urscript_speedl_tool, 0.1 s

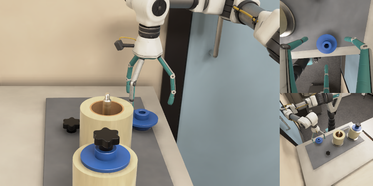R 53 604 1208, 0 100 0, 45 0 89, 146, tips 0 -80 199, 68 39 200, -69 40 199. Base. Camera 1524, 3 43 90, 100 -7 0

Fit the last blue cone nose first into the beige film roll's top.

speedl(in_tool([0.002, 0.003, 0.031, 0.00, 0.00, 0.00]), a=5)
rq_move(46)
set_thumb([0.000, 0.034, 0.000])
set_index([-0.025, -0.015, 0.000])
set_middle([0.024, -0.018, 0.003])
set_base([0.000, 0.000, 0.00])
